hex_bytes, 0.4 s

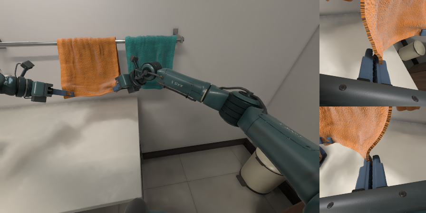R -194 278 501, -80 52 31, 52 34 78, 3. L -385 283 464, 57 56 60, 81 -30 -49, 3. Base. Camera 1246, 0 60 80, 100 0 0

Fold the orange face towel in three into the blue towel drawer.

8745A95A389765F9D7FFF879A185647E6628632FFF800800800
